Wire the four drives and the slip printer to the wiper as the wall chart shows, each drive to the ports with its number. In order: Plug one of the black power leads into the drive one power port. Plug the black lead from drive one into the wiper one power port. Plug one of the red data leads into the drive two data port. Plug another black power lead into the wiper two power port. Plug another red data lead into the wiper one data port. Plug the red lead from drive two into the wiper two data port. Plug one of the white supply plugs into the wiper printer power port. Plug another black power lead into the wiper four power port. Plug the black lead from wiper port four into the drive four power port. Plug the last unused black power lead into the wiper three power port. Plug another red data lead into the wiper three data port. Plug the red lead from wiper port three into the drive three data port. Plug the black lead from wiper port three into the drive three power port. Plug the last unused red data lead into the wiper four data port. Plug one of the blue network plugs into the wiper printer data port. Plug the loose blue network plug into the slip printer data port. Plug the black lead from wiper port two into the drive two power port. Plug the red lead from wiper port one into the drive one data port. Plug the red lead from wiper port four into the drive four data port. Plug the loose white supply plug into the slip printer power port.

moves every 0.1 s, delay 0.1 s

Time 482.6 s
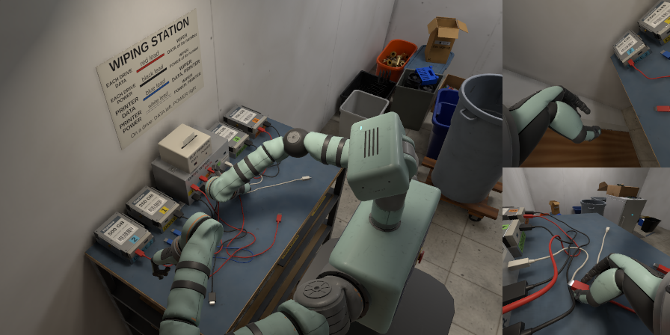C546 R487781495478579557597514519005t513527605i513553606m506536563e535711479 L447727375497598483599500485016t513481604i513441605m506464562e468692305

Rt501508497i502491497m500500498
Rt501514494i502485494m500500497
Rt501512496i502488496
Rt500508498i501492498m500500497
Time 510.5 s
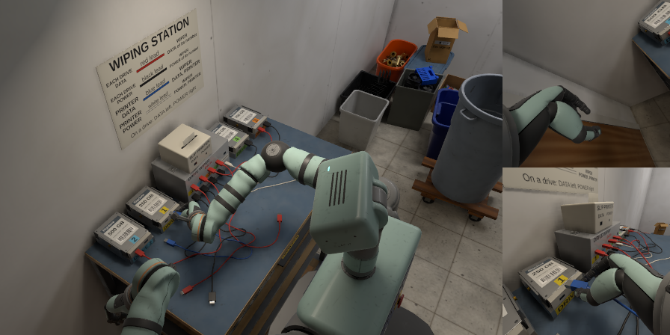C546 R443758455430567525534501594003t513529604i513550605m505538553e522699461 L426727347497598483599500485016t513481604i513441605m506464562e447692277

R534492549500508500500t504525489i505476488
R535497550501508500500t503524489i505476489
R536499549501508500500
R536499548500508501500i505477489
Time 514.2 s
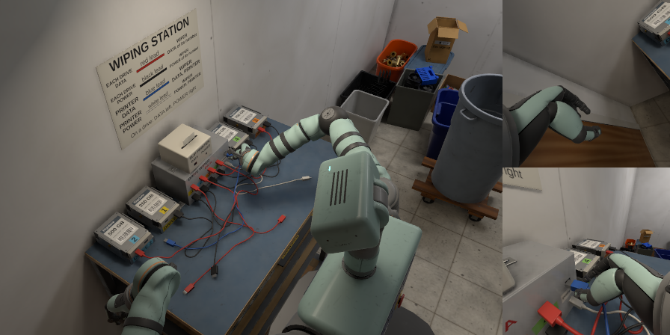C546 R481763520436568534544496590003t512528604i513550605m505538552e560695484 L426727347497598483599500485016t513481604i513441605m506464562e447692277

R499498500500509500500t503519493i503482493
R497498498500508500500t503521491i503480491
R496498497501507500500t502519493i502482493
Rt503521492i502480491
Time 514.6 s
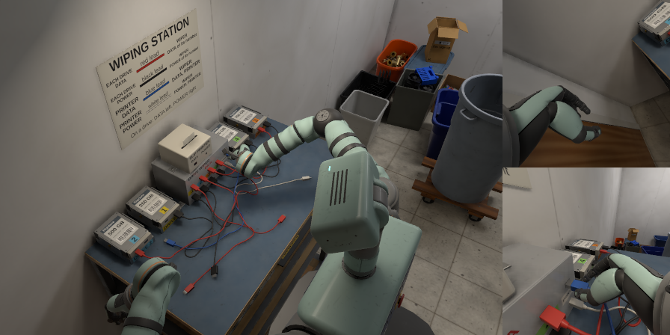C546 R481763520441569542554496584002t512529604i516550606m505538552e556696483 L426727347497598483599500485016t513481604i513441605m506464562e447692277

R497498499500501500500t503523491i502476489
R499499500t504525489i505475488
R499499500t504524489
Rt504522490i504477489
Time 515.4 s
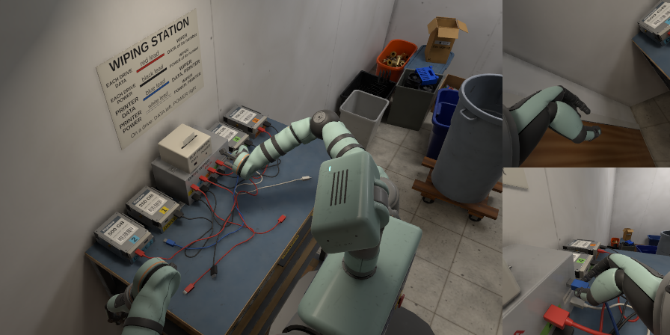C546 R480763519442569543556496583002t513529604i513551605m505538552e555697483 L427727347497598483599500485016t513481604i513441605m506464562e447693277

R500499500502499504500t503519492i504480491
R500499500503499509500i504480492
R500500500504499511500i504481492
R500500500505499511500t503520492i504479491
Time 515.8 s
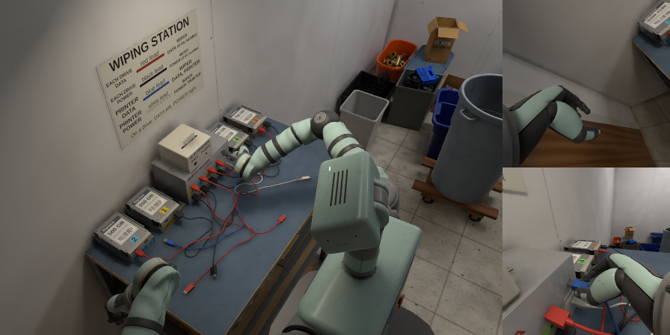C546 R480763519436562545556498583002t513529604i513551605m505538552e557698483 L426727347497598483599500485016t513481604i513441605m506464562e447693277

R499500501501502510500
R497498501496504507500t503521491i499476489
R496498501498502502500i502477489
R497498501503498498500
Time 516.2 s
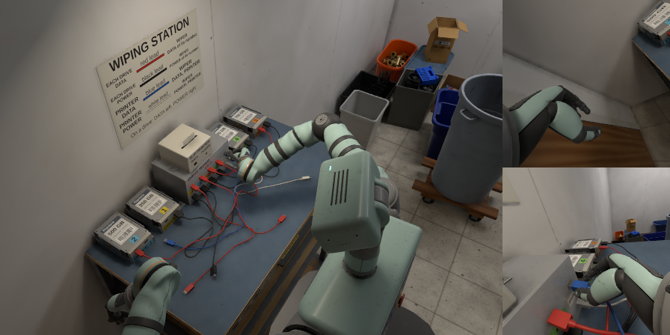C546 R479763520431554547559505581002t512530604i513551606m505538552e557700483 L426727347497598483599500485016t513481604i513441605m506464562e447693277

R497498501501499500500t506521491i504478490
R497499501496502503500
R497499501496503503500
Rt506522491i504477490
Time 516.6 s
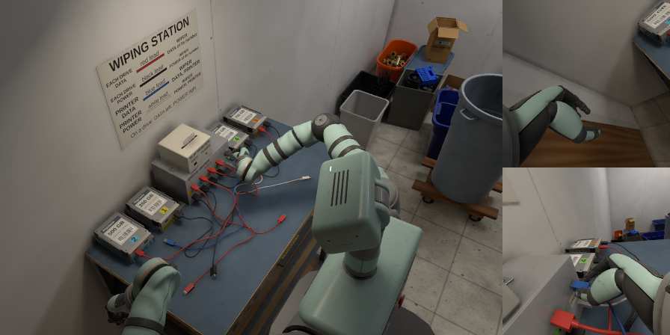C546 R479763520431554547559506580002t512529604i513551605m505538552e556700483 L427727347497598483599500485016t513481604i513441605m506464562e447693277

hold
hold
R499499501t506519492i504480492
Rt502508497i501491497
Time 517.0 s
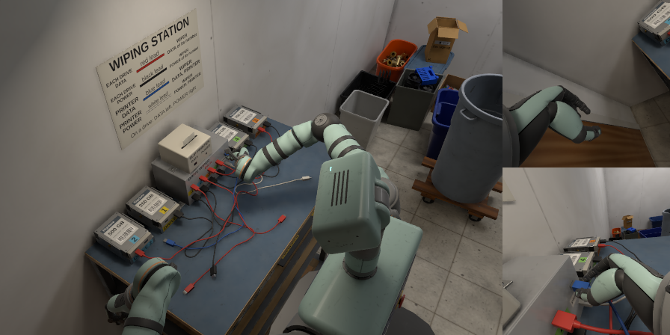C546 R479763520431554547560507580002t511529604i513551605m505538552e556700483 L427727347497598483599500485016t513481604i513441605m506464562e447693277

R499499501t500499500i501500500
Rt500499500i500501500
R499499501501499500500t501499500i500502500
R501499500502498499500t501498500i500502500
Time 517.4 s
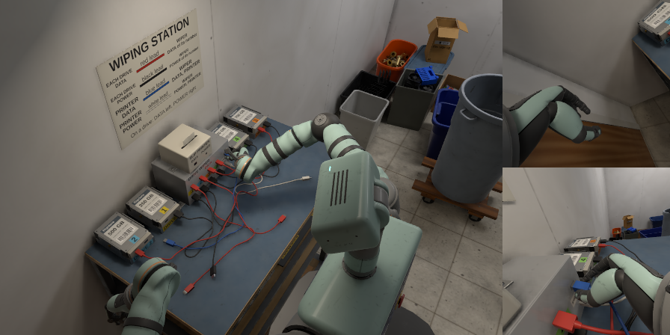C546 R478763520430554547559506580006t511527604i513553606m505538552e556700483 L426727347497598483599500485016t513481604i513441605m506464562e447693277

R505499497502498499500t501496500i500504500
R508498495502498499500t501492500i500506499m500500502
R509498494502498499500t501494500m500499506
R508498495502499499500i500503500m500499507
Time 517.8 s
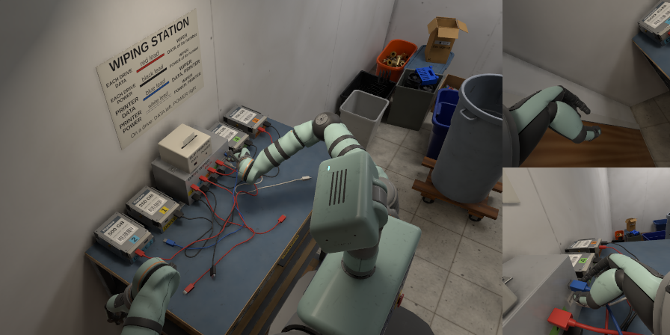C546 R481763519430554547557503582014t512521604i513558605m505538554e558699484 L426727347497598483599500485016t513481604i513441605m506464562e447692277

R508499495502499499500m500500505
R507499495501498499500m500500505
R505498497501499499500i500499500m500500502
Rm500500502
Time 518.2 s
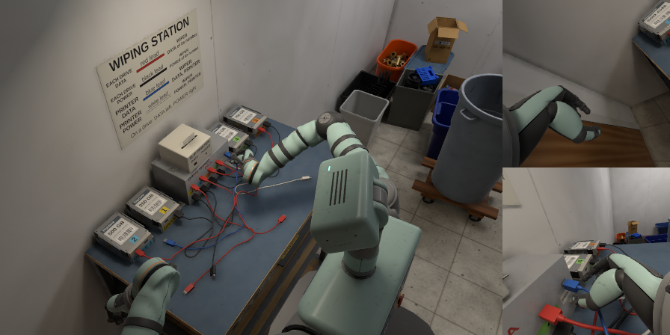C546 R483763517430554547556500583016t512520604i513559605m505537561e560699484 L426727347497598483599500485016t513481604i513441605m506464562e447692277

Rm500500501
hold
Rt500502501i499497500
R501499500t500504501i499495500
Ri500495500
Rt500505500i500494500
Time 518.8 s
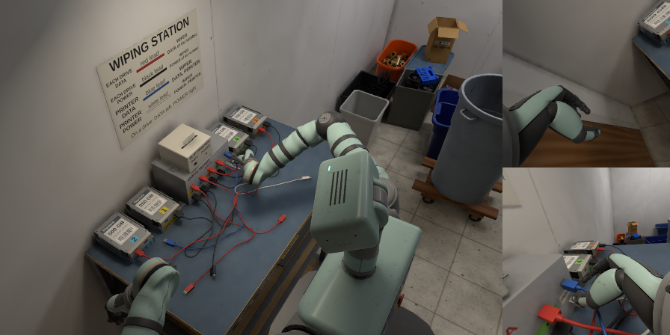C546 R483763517430554547556500583011t512522605i512555606m506537562e560699484 L426727347497598483599500485016t513481604i513441605m506464562e447692277

R501499499t500506500i501494500
Rt500506500i501494500
Rt500506500i501495500
Rt500503499i500496499
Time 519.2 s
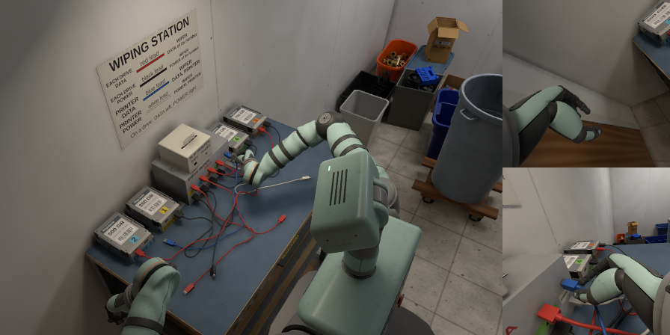C546 R483763517430554547556500583001t513529605i513549606m505537562e560699484 L426727347497598483599500485016t513481604i513441605m506464562e447692277

Rt501508497i501491497m500500499
R501499500t500503500i500499500m500500501
Rt500502500
R501499500t501507498i501494498m500500499
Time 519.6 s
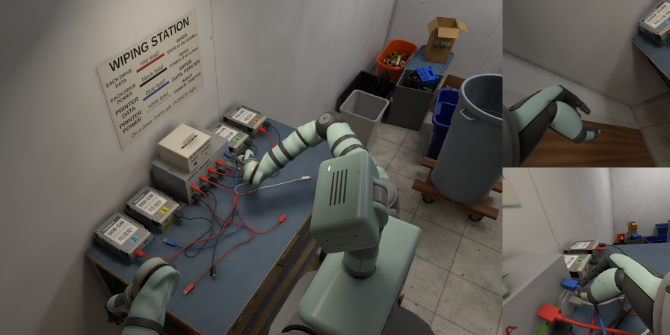C546 R484763517430554547556500583000t513530605i513547606m505537562e560699484 L426727347497598483599500485016t513481604i513441605m506464562e447692277

R500500501t501514495i502486495m500500497
Rt501511496i502489496
Rt500508498i501493498m500500497
R498499502500501500500t501506498i501495498m500500497
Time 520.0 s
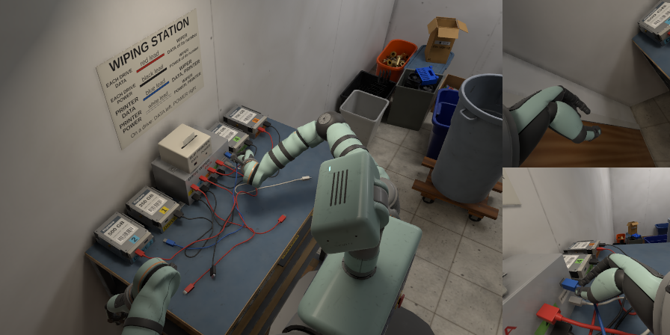C546 R483763517430554547556500583000t513531604i514545605m506537559e560699484 L426727347497598483599500485016t513481604i513441605m506464562e447692277

R496499503500503500500t501505499i501496499
R494499504500504500500t501504499i501497499m500500498
R492499505500503500500t501504499i500498499
R491498505500503500500t501504499m500500501
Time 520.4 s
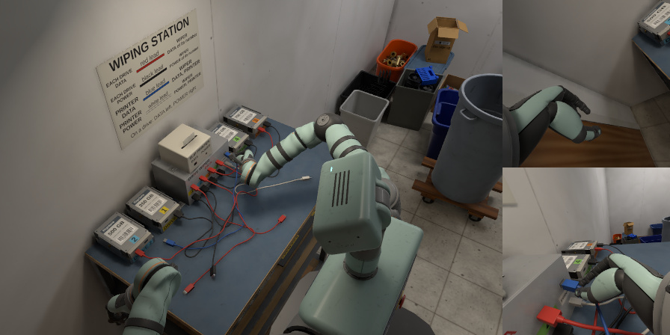C546 R483763518433555550560500580000t512530605i514545605m506537557e557700484 L427727347497598483599500485016t513481604i513441605m506464562e447693277

R490498506500503501500t501503499i500499500
R490499506500502501500m500500502
R493499504t502504499i501497499
R493499504501501500500
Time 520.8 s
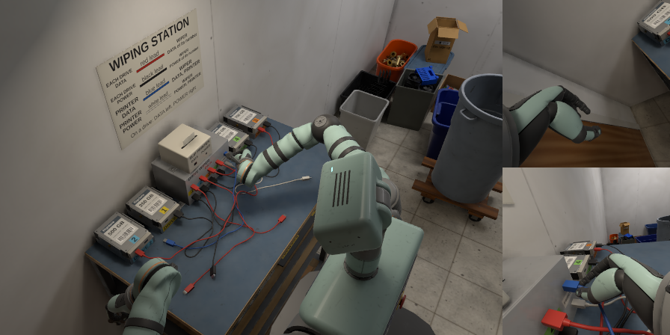C546 R482763519434555552562500578000t511531604i514546605m506537558e556701483 L427727347497598483599500485016t513481604i513441605m506464562e447693277

Rt502503499
Rt502505499i501495499
Rt503509498i502491498m500500499
R493500504500499501500t503513496i502487495m500500497
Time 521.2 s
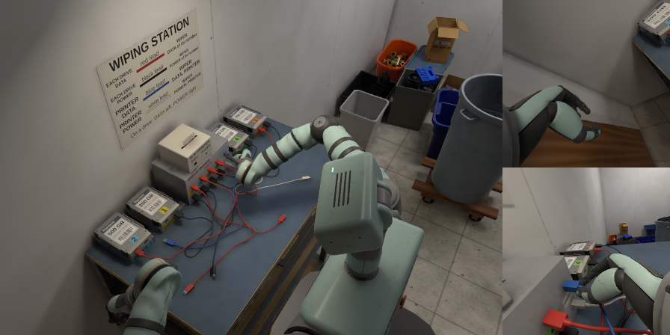C546 R482763518435555553563500578000t511532604i514546606m506537558e555701483 L427727347497598483599500485016t513481604i513441605m506464562e447693277

R495500503500498501500t504516494i503484493
R498500501500497500500t504516494i503483493
R500500500500496500500m500500498
R501500498500496500500m500500498
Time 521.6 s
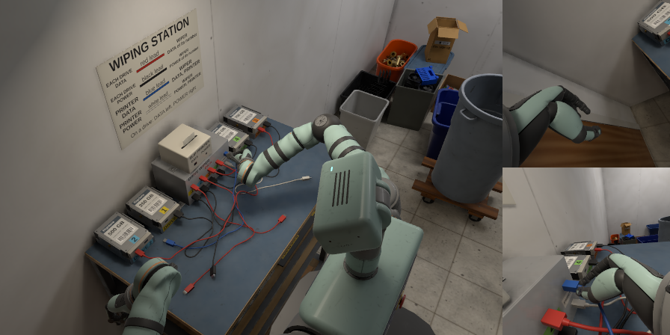C546 R482763518433555550560500580000t512532604i515546605m506537556e557700484 L426727347497598483599500485016t513481604i513441605m506464562e447693277

R501499498500497500500
Rm500501498
hold
hold
Rt502514494i501485493
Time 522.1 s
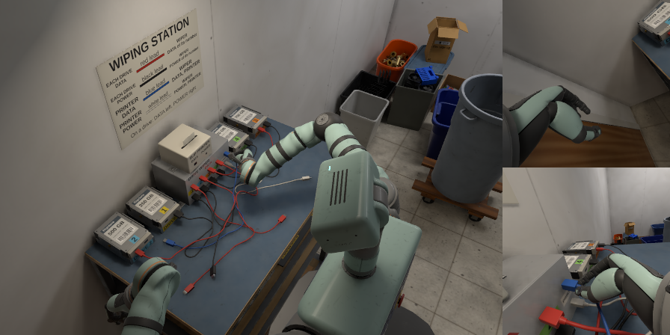C546 R482763518432555549558500581000t513532604i515546606m506538553e558700484 L426727347497598483599500485016t513481604i513441605m506464562e447693277

Rt501505498i500494497m500499504
Rt500495500i499505500m500500506
Rt500492500i498510500m500498507
Rt500491500i498510500m500499506
Rt500494500i498509500
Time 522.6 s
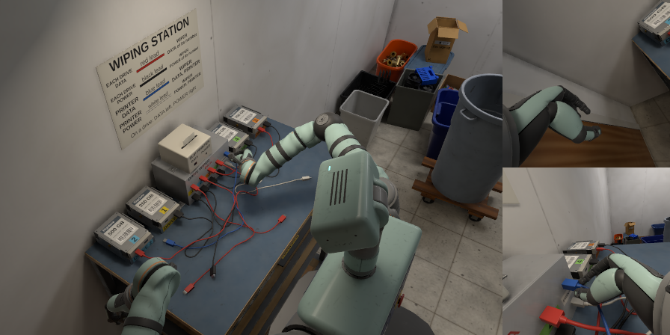C546 R482763518432555549558500581008t513524604i513554605m506536561e558700484 L426727347497598483599500485016t513481604i513441605m506464562e447692277

Ri499503500
hold
Ri500498500
hold
R504492497i500499500
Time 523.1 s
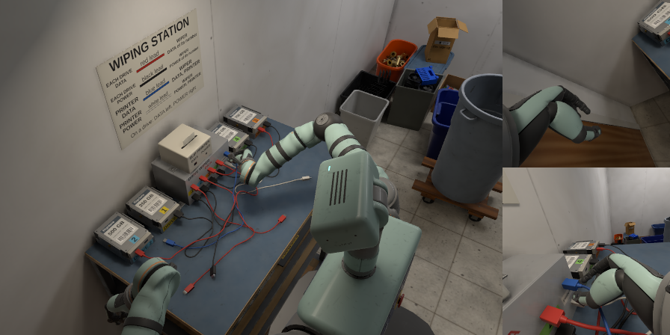C546 R482763518432555549558500582010t513523604i513555605m506536562e558700484 L426727347497598483599500485016t513481604i513441605m506464562e447692277

R510480491t500501500
R508474478
R498476460499499499500
R486483448499498498500e477492493
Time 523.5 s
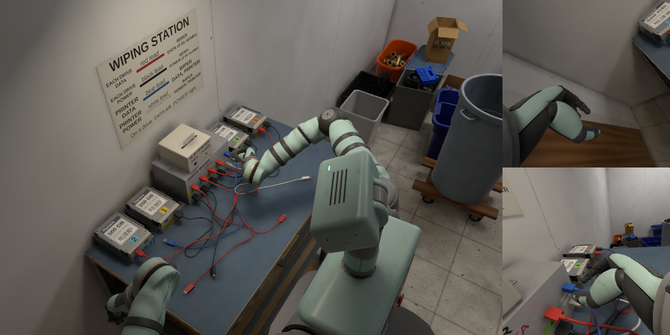C546 R483753505432556547557500582009t513524604i513555605m506536562e560695484 L427727347497598483599500485016t513481604i513441605m506464562e447692277

R477493444499498498500
R471499442498498498500
R470500441498497497500
R471501442498497497500
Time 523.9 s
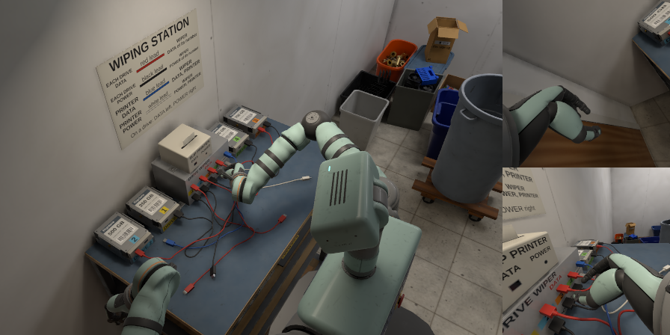C546 R470753480432559543554500584009t513524604i513555605m506536562e543695478 L426727347497598482599500485016t513481604i513441605m506464562e447692277

R471500443498497497500
R472500442498497497500
R472500442498497498500
R471502443498497498500
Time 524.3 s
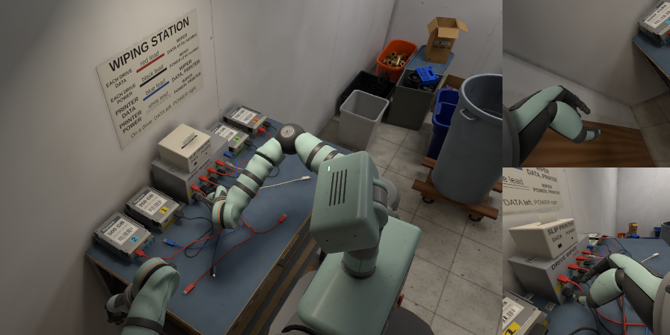C546 R458754457433563539551500586009t513524604i513555605m506536562e524697463 L426727347497598483599500485016t513481604i513441605m506464562e447692277

R472504444498497497500
R475512449499497498500
R480525458499497499500
R488532472499498499500
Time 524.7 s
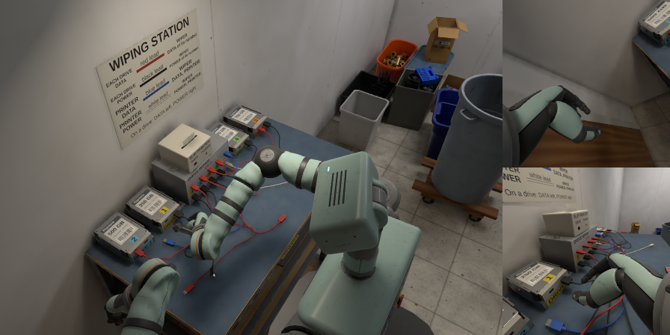C546 R445763433434566536547500588009t513524604i513555605m506536562e511704444 L426727347497598483599500485016t513481604i513441605m506464562e447692277

R496531488499498499500
R501522498
R502509502
hold
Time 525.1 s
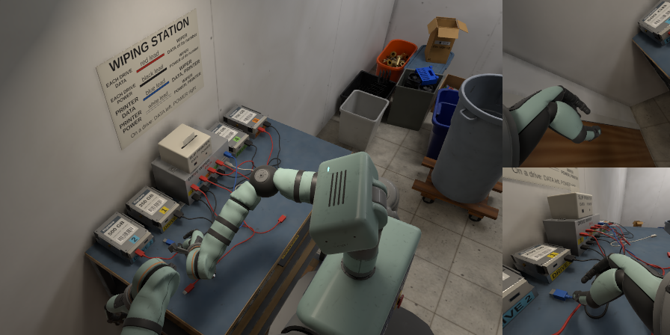C546 R444771431434567534546500589009t513524604i513555605m506536562e509712440 L426727347497598483599500485016t513481604i513441605m506464562e447692277

hold
R502499500
R497500502500499500500t500495500i500504500
R490503507500498500500
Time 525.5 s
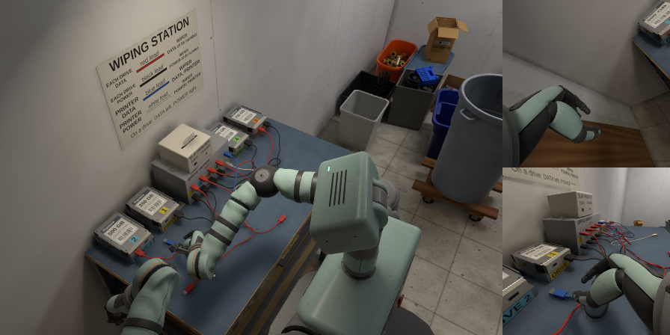C546 R443772432434567534545500589012t513522604i513557605m506536562e510712440 L426727347497598483599500485016t513481604i513441605m506464562e447692277

R484506510500496501500i500504500
R481508511499495501500
R483511510499495500500
R487515507
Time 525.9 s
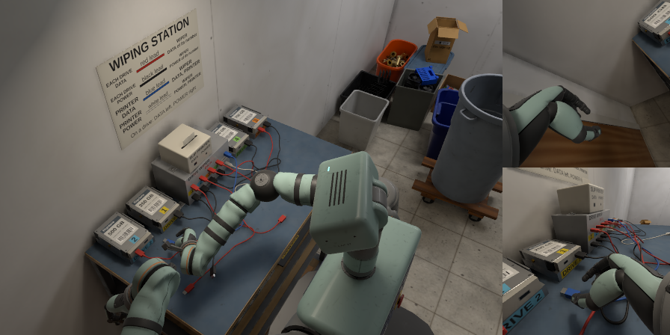C546 R435776436432567530540500591016t513519604i513560605m506536562e510716438 L426727347497598483599500485016t513481604i513441605m506464562e447692277

R493516504
R498512502
R501508500
hold
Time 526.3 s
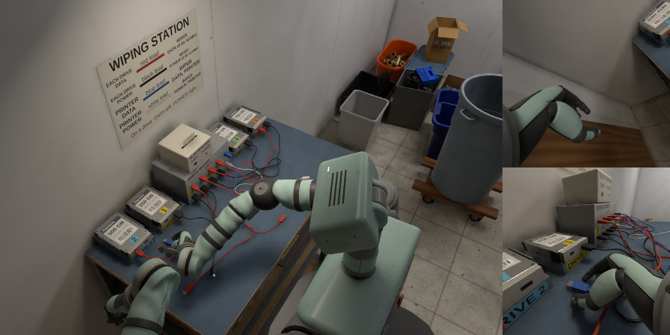C546 R433782437432567529540500592016t513519604i513560605m506536562e510721435 L426727347497598483599500485016t513481604i513441605m506464562e447692277

R502499501
hold
hold
Rt499506500i499495500
Rt499511500i500489500
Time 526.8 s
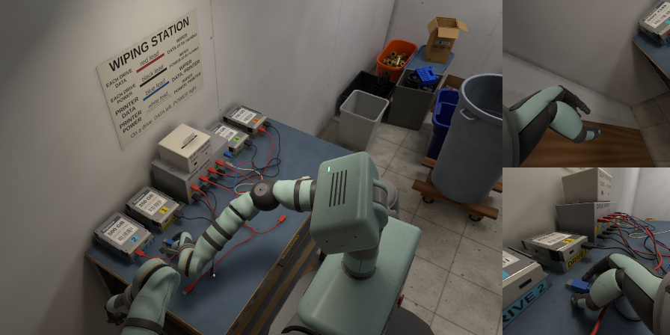C546 R433782437432567529539500592016t513519604i513559605m506536562e510721435 L426727347497598483599500485016t513481604i513441605m506464562e447692277

Rt500508499i501493499
Rt501515496i502483495m500500498
Rt502522492i504477491m500500497
Rt501518494i502483494
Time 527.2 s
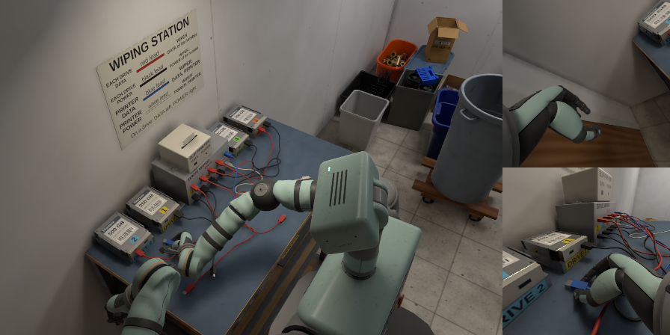C546 R433782437432567529539500592003t514528604i513550604m506536560e510721435 L426727347497598483599500485016t513481604i513441605m506464562e447692277

Rt500510497i501491497m500500497
Rt500512496i502489496m500500497
Rt500508498i501493498
Rm500500497
hold
R501492500t500512496i502488496m500500497
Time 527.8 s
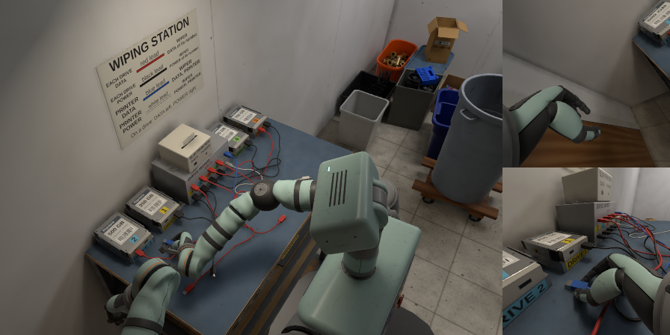C546 R433782437432567529539500592003t513528604i513551605m506537555e510721435 L426727347497598483599500485016t513481604i513441605m506464562e447692277

R501479500t501516494i503485494
R502465502500501501500t501510496i502489496m500501498
R504454504500503501500t501511496i502488496
R508450509501504500500t502514495i502486494
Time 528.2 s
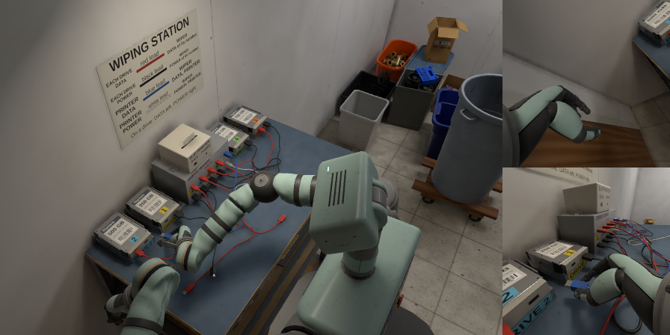C546 R433769438432567530541501591003t513528604i514551605m506537553e510712440 L426727347497598483599500485016t513481604i513441605m506464562e447692277

R513452518501504500500t502517494i503483493
R519459528501505500500t502519493i503481492
R524468536500506500500t503522491i503479491
R527474541500506500500t503524489i501477488
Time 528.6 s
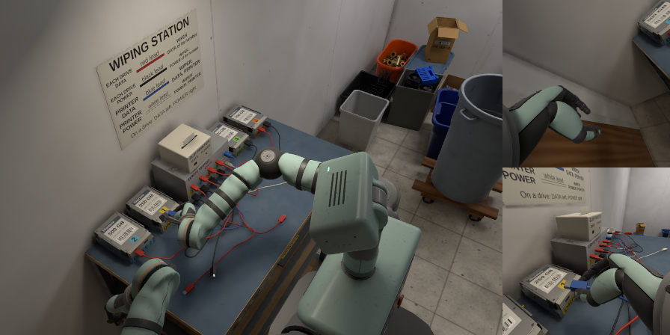C546 R442750451434566536548500588002t512529604i515550605m506538553e515700453 L426727347498598483599500485016t513481604i513441605m506464562e447692277

R529478543501506500500i502477488
R529480544501506500500t505524490
R529482544501506499500i503477489
R528484544501505499500
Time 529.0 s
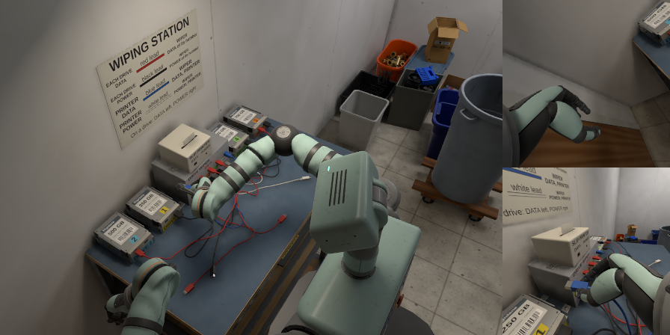C546 R455742471438566542555499584002t513529604i513550605m506538553e527692466 L426727347498598483599500485016t513481604i513441605m506464562e447692277

R525489544500504500500
R518498537500503500500t503521491i503480491
R507509525t502513495i502487495m500501499
R500512514t501510497i500491497
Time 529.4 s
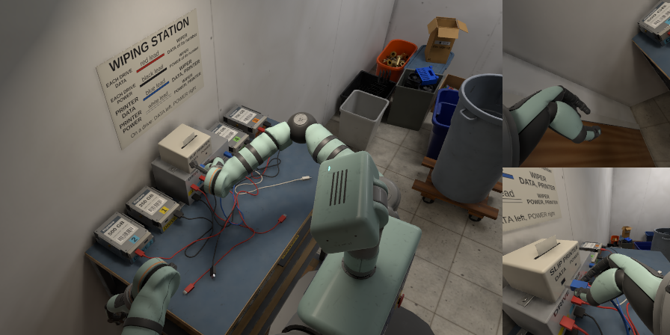C546 R461742484439566544557499582002t513529604i516550605m506538553e537693474 L427727347497598483599500485016t513481604i513441605m506464562e447692277

Rt502511496i499489496
Rt502510497i500490497
hold
hold
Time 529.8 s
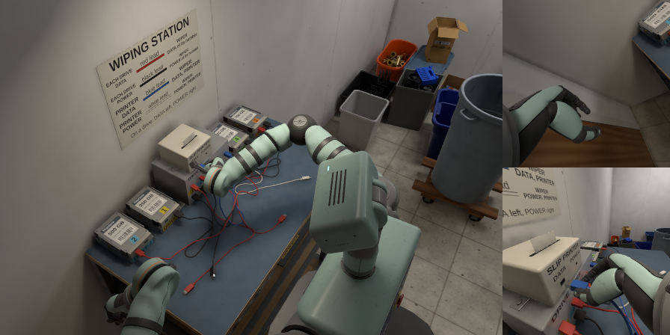C546 R460744485439566544558499582004t514528604i513551605m506538552e537694474 L426727347497598483599500485016t513481604i513441605m506464562e447692277

R501499500
hold
hold
R500498502501494499500
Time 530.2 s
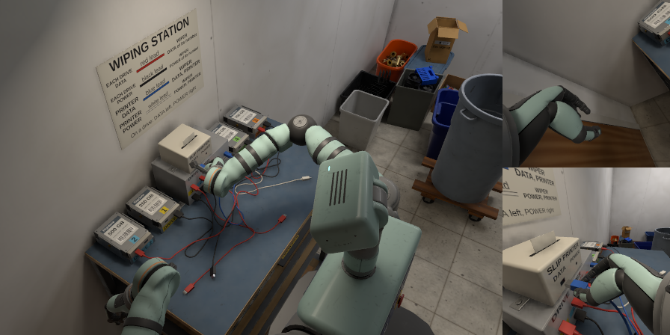C546 R460744485439566544558499582004t514528604i513551605m506538552e537694474 L426727347497598483599500485016t513481604i513441605m506464562e447692277

R499498504502489497500
R499498504502491498500
R498498504501495500500
R499499503500499500500
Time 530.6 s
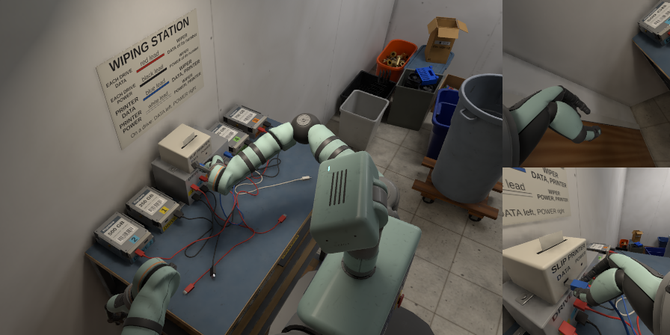C546 R459744487436567538547495588004t514528604i513551605m506538552e540694476 L426727347497598483599500485016t513481604i513441605m506464562e447692277

R500499502500502500500
R500499501500504500500
R500499500500506500500t501511496i502488495
R500499500500508500500t502514495i503485494m500499501
